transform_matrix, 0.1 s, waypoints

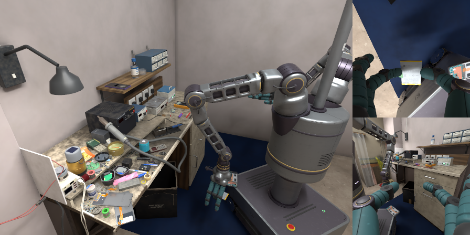R 500 -145 812, 0 100 1, 100 0 0, 74, tips 0 -53 232, 37 161 210, 0 50 235, -37 164 207. L 175 424 323, 0 1 -100, 54 -84 0, 51, tips 0 40 211, 37 -124 232, 0 -39 213, -37 -124 232. Camera -701 1115 1503, 81 -34 -47, -39 -92 -1
right matrix: -0.001 1.000 0.001 0.500 -0.014 -0.001 1.000 -0.145 1.000 0.001 0.014 0.812; gripper: 0.074; thumb: 0.000 -0.053 0.232; index: 0.037 0.161 0.210; middle: 0.000 0.050 0.235; ring: -0.037 0.164 0.207
left matrix: 0.840 0.542 0.003 0.175 0.542 -0.840 0.007 0.424 0.006 -0.005 -1.000 0.323; gripper: 0.051; thumb: 0.000 0.040 0.211; index: 0.037 -0.124 0.232; middle: 0.000 -0.039 0.213; ring: -0.037 -0.124 0.232

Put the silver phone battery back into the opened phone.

right matrix: 0.002 1.000 -0.002 0.501 -0.014 0.002 1.000 -0.144 1.000 -0.002 0.014 0.812; index: 0.037 0.164 0.207; ring: -0.037 0.164 0.206
left matrix: 0.983 0.184 -0.006 0.201 0.184 -0.983 0.008 0.385 -0.004 -0.009 -1.000 0.374; gripper: 0.035; thumb: 0.000 0.036 0.209; middle: 0.000 -0.033 0.211
